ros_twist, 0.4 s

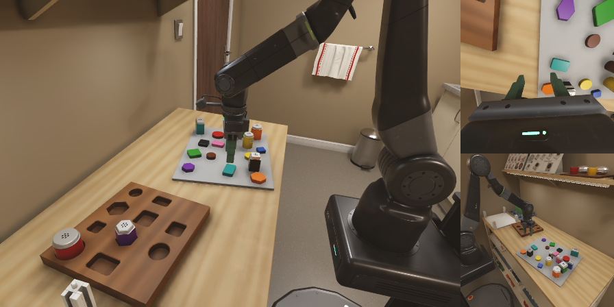R 485 -104 126, 0 0 -100, 25 -97 0, 54. Camera 384 537 497, 13 -86 -50, -98 -20 8

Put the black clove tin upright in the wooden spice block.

twist: {linear: {x: -0.120, y: -0.206, z: -0.010}, angular: {x: 0.01, y: -0.01, z: -0.08}}
gripper: {position: 0.054}
